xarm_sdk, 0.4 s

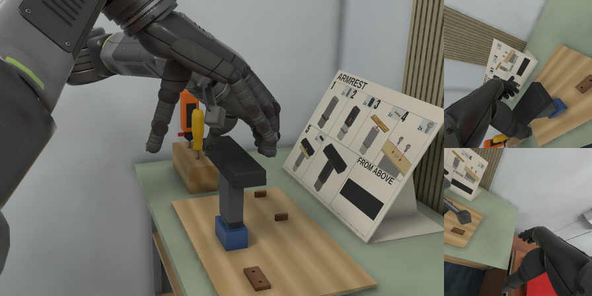R 556 -64 1060, 0 0 -100, 100 0 0, 96, tips 15 -12 123, 21 106 124, 4 106 125, -13 107 122, -28 104 102. L 620 256 936, -11 47 -88, -97 -22 0, 80, tips 15 1 124, 21 -95 126, 4 -95 125, -13 -95 121, -28 -96 107. Camera 527 -570 1236, 8 94 -34, 100 -8 0
right.set_servo_cartesian([555.8, -63.8, 1060.1, -179.9, 0.1, 90.0])
right.set_gripper_position(850)
right.move_thumb(14.9, -11.9, 123.1)
right.move_index(21.1, 105.6, 124.2)
right.move_middle(3.9, 106.2, 125.3)
right.move_ring(-12.6, 106.7, 121.6)
right.move_little(-28.2, 104.4, 102.2)
left.set_servo_cartesian([619.5, 255.7, 935.7, 179.8, 28.7, -77.1])
left.set_gripper_position(711)
left.move_thumb(14.7, 0.6, 124.3)
left.move_index(21.0, -94.8, 125.7)
left.move_middle(3.8, -94.5, 125.5)
left.move_ring(-13.0, -95.3, 121.1)
left.move_little(-27.9, -95.7, 106.7)

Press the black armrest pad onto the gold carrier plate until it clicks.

right.set_servo_cartesian([555.5, -63.6, 1060.2, -179.9, 0.1, 90.0])
left.set_servo_cartesian([574.2, 278.4, 972.1, 179.7, 28.8, -77.1])
left.set_gripper_position(715)
left.move_thumb(14.7, 0.8, 124.2)
left.move_index(21.0, -94.6, 125.7)
left.move_middle(3.6, -94.7, 125.5)
left.move_ring(-12.9, -95.6, 121.7)
left.move_little(-27.9, -96.1, 106.9)
